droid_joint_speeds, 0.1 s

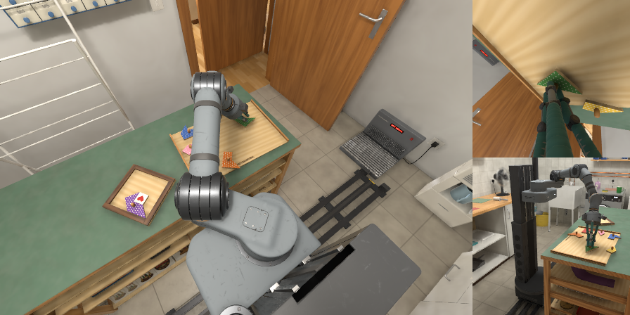R joints -35 69 71 72 121 -30 23, 593 -331 53, 10 -56 -82, -14 81 -57, 17. Torso joints 862. Base. Camera -2 129 842, 45 -30 -84, -56 -83 0

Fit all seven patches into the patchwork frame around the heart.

[0.09, -0.11, -0.34, 0.25, 0.17, -0.05, -0.15, 0.90, 0.000, 0.000, 0.000, 0.00]
